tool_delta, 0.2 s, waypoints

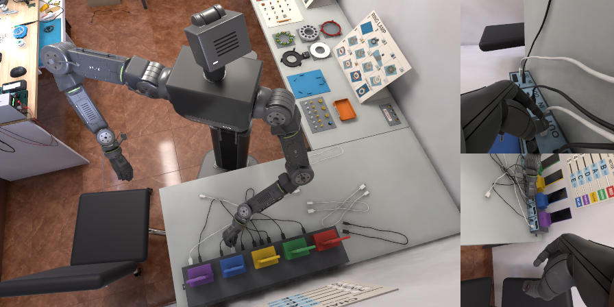R -453 1063 332, -27 90 -33, 77 -1 -64, 15, tips 13 20 105, 13 59 105, 6 37 62, -8 34 55, -18 33 50. L -3 1281 67, 17 68 -72, 97 0 24, 0, tips 15 -31 104, 14 -46 105, 5 -38 53, -8 -36 47, -18 -35 43. Base. Camera 2103, -1 93 38, 100 1 0

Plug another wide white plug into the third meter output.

R500501500500500500500t500500500i500500500m500500499r500500500l500500499 L492502508499499500500t499490497i502511496m500500500r500501500l500500500 B500500500
